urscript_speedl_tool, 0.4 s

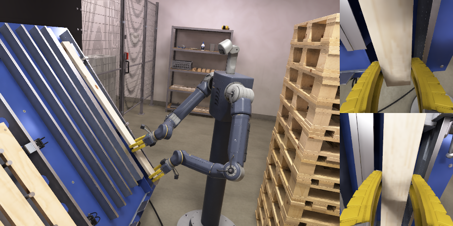R -182 687 1434, -81 55 19, 21 -2 98, 64. L -44 880 1408, -69 71 16, 21 -2 98, 64. Camera 1575, 2 30 95, 100 -8 0

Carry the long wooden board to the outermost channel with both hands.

speedl(in_tool([-0.005, -0.003, 0.110, 0.00, 0.00, -0.01]), a=5) # right
rq_move(130) # right
speedl(in_tool([0.017, 0.003, 0.111, -0.01, -0.01, -0.02]), a=5) # left
rq_move(129) # left
